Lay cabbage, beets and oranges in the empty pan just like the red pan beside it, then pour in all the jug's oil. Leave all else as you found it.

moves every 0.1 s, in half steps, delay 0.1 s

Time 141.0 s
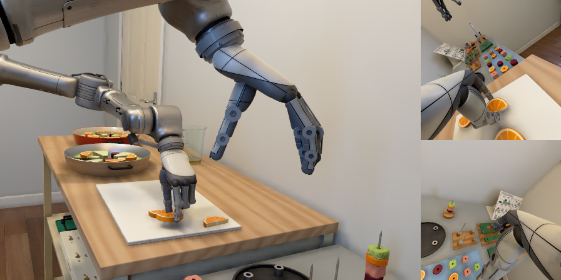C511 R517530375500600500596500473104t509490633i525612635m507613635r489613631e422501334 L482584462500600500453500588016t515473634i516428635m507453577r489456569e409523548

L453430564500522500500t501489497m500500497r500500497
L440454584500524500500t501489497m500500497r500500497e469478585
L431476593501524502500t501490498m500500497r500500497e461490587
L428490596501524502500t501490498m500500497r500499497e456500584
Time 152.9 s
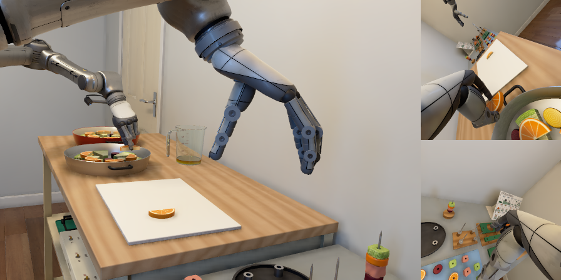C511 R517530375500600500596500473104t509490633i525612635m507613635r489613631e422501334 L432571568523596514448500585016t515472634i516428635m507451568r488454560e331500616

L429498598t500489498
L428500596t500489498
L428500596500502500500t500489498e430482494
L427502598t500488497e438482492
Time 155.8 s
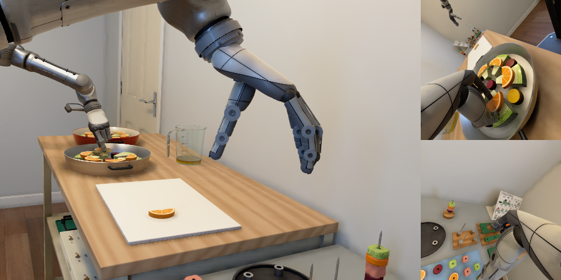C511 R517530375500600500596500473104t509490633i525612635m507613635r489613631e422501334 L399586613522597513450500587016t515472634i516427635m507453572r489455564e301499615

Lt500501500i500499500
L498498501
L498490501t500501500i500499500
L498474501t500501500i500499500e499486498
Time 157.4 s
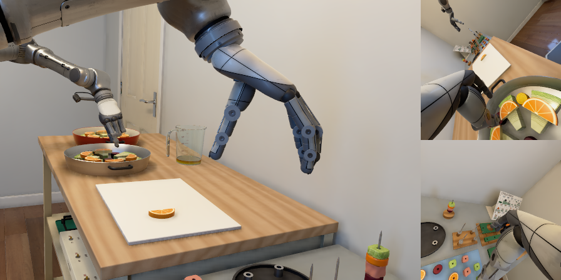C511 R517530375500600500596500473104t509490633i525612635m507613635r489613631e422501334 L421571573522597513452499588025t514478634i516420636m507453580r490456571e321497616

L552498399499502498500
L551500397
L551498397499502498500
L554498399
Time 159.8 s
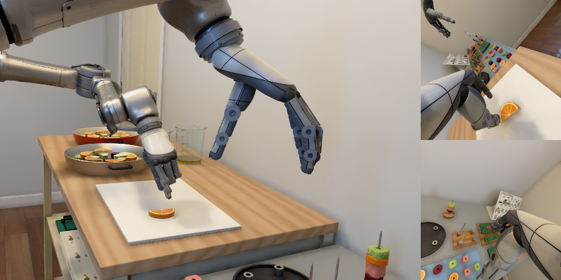C511 R517530375500600500596500473104t509490633i525612635m507613635r489613631e422501334 L475578475523597511457500590025t514478634i516420636m507453580r490456571e403520565

hold
L497498503
hold
L496498501
hold
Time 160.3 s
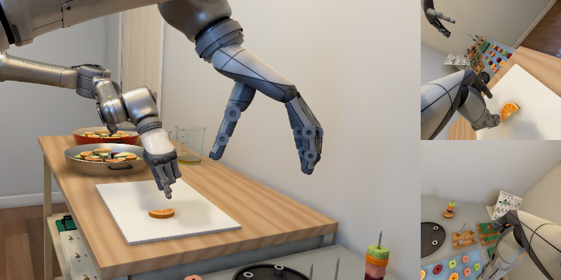C511 R517530375500600500596500473104t509490633i525612635m507613635r489613631e422501334 L475578475523597511457500590025t514478634i516420636m507453580r490456571e403520565

hold
L496522501
L497546503500502500500
L497558503
L499550502t500498500i500502500
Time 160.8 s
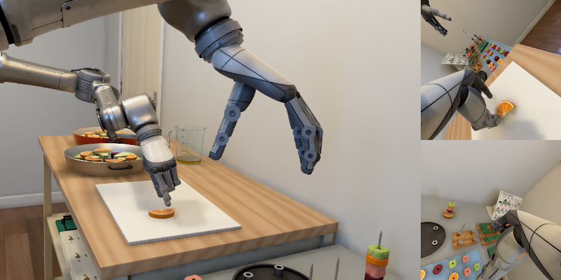C511 R517530375500600500596500473104t509490633i525612635m507613635r489613631e422501334 L475586475523597511457500590025t514478634i516420636m507453580r490456571e403525564

L498538501t501495500i500505500
L498526501i500505500
L496514501t501495500i500506500
L496506501t501496500i500506500
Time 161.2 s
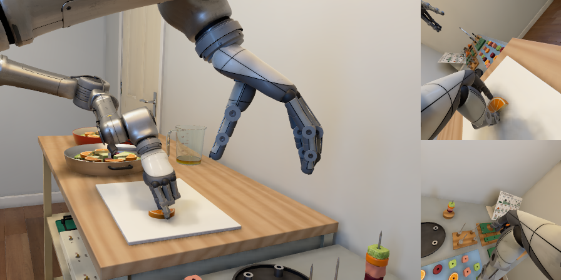C511 R517530375500600500596500473104t509490633i525612635m507613635r489613631e422501334 L475592475524597511457500590019t515473634i516424636m507453580r490456571e402529563

Lt501496500i500506500
L499500502t500498499i501505499m500500499
L499486502t500493498i501509497m500500497r500500497
L497468503500496500500t500490497i502512496m500500496
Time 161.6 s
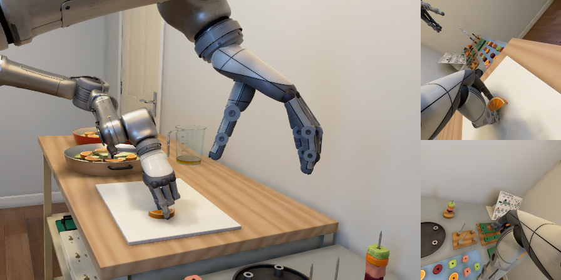C511 R517530375500600500596500473104t509490633i525612635m507613635r489613631e422501334 L475591475524597511457500590017t515473634i516427635m507453579r490456571e402529563

L495440505500486500500t500490498i501508498r500500497
L491420515500474500500t500494499i501504500m500500497r500500497
L482418540500462500500t500495499i500503500m500500497r500500497
L472430567500458500500t500495499i501505499m500500497r500500497
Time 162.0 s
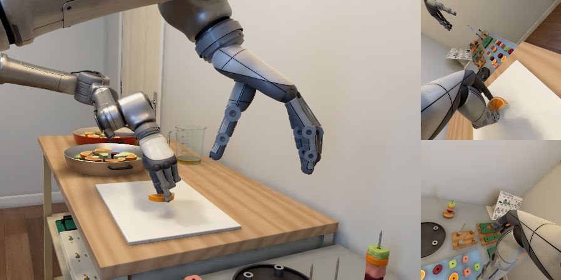C511 R517530375500600500596500473104t509490633i525612635m507613635r489613631e422501334 L473578479522597514443501582016t515472634i517427636m507453575r490456567e401524567

L466454590500456500500t500494499i501507498m500500497r500500497e468480558
L461474601501456502500t500492499i501508498m500500497r500499497e459492563
L457492604501456502500t501491498i501509498m500500497r500499497e454508560
L457500604502456501500t501489498i501510498m500500497e453510556
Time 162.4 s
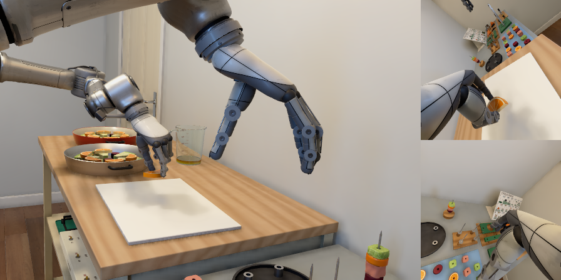C511 R517530375500600500596500473104t509490633i525612635m507613635r489613631e422501334 L467571496517597519423501564016t515472634i517427635m507453572r490456563e395522577

L460502606502456501500t501490498m500499497r499499498e450508555
L460500606502456501500t501489497i501511497e446506556
L458500606501456502500t501489497r500499499e449502549
L458500606501456502500t501489497r500499499
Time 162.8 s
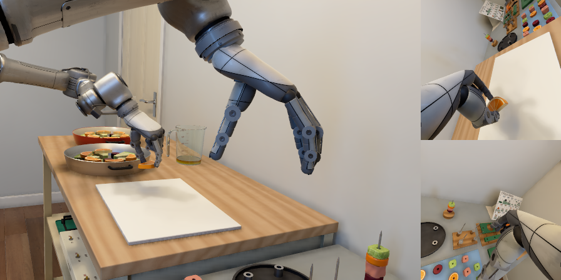C511 R517530375500600500596500473104t509490633i525612635m507613635r489613631e422501334 L458571520509597523406501534016t515472634i516428635m507452568r489454561e381524592

L460502608502456501500t500489498
L460502608502456501500t501489498
L458502608502456501500t501489498
L458500608500456500500t501488497e442494538
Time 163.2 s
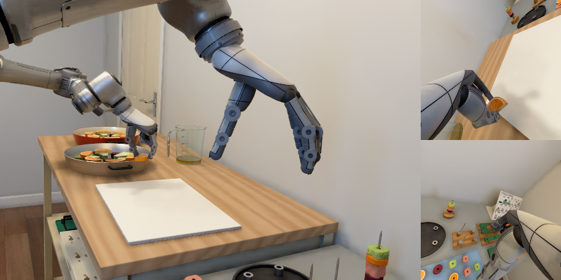C511 R517530375500600500596500473104t509490633i525612635m507613635r489613631e422501334 L450571541501597525400500503016t515472634i516428635m507452568r489454560e369525601

L458500608500454500500t501488497e445492533
L458500608502454501500t500490498i501508499e446490531
L460500606502456501500t500489497i501510498e451490525
L460500608502456501500t501489498
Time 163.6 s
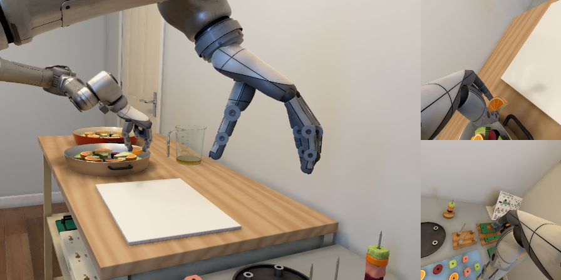C511 R517530375500600500596500473104t509490633i525612635m507613635r489613631e422501334 L442571560494597524403500476016t515471634i516427635m507452568r489454560e360524606

L458502608501456502500t501489497i502511497
L458502608501456502500t501490497
L458500608501456502500t501489497
L460500606502456501500t500489497e457486516
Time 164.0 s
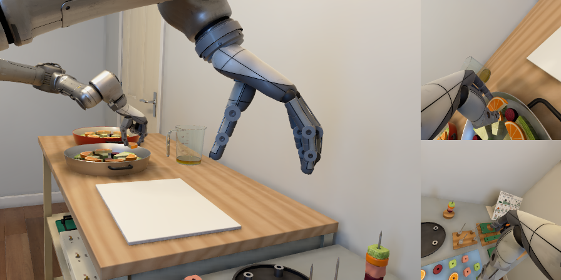C511 R517530375500600500596500473104t509490633i525612635m507613635r489613631e422501334 L434572582486597521415500447016t515471634i517428635m507452568r489454560e348522611

L460500606502458499500t501489498e458486513
L460504606502458499500t501489498e463492510
L461512595500460500500t500491498i500509498e469500506
L470520580500466500500t501489498i501510498e480506503
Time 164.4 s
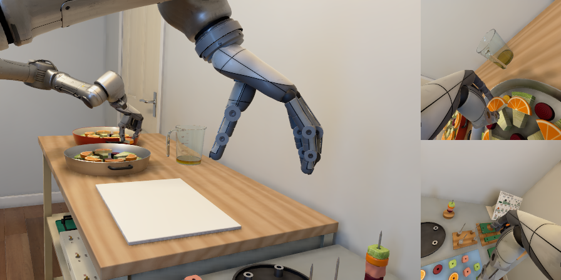C511 R517530375500600500596500473104t509490633i525612635m507613635r489613631e422501334 L425573606480597515438500422016t515472634i517428635m507452568r489454560e337519615

L479528553500474500500t501488497e494512500
L487530530502482501500t501489497e504512499
L494518510t500489497i501511497e508510498
L497506503t500493499i501508498
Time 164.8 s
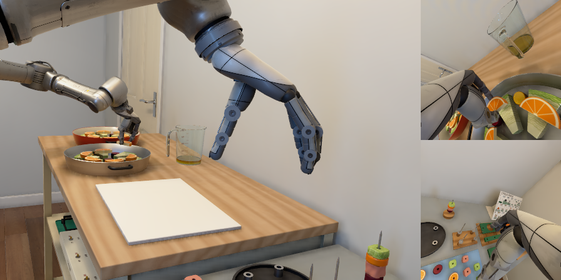C511 R517530375500600500596500473104t509490633i525612635m507613635r489613631e422501334 L422578613477597513449499414015t515471634i517427636m507452568r489454560e336521615

Lt500496500i500505499m500500501r500500501
Lt500496499m500500502r500501502
Rt500501500i500499500m500498500r500498500 L496502499t500495499m500500503r500501503
Rt501505501i500495501m500495500r500495500 L495514497499498498500t500494499
